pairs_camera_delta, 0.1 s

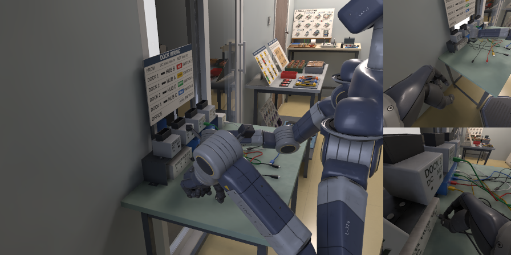R 16 141 1445, -46 70 55, 44 -36 82, 0, tips 16 35 124, 16 56 126, 6 45 63, -10 43 56, -22 42 51. L 54 163 756, 34 75 57, 64 26 -72, 14, tips 15 -26 124, 16 -68 126, 6 -43 74, -10 -41 66, -21 -39 59. Base. Camera 714, -6 -92 -38

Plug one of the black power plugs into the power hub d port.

R: position x=-2 y=+0 z=+0 rotation rx=+0.1 ry=-0.1 rz=+0.0 grip=-1 thumb thumb_x=+3 thumb_y=+26 thumb_z=-11 index index_x=+6 index_y=-27 index_z=-13 middle middle_x=+0 middle_y=+0 middle_z=+0 ring ring_x=+0 ring_y=+0 ring_z=+0 little little_x=+0 little_y=+0 little_z=+0 | L: position x=+0 y=+0 z=+0 rotation rx=-0.1 ry=+0.0 rz=+0.0 thumb thumb_x=+0 thumb_y=+0 thumb_z=+0 index index_x=+0 index_y=+0 index_z=+0 middle middle_x=+0 middle_y=+0 middle_z=+0 ring ring_x=+0 ring_y=+0 ring_z=+0 little little_x=+0 little_y=+0 little_z=+0 | base forward=+0 left=+0 turn_left=+0.0
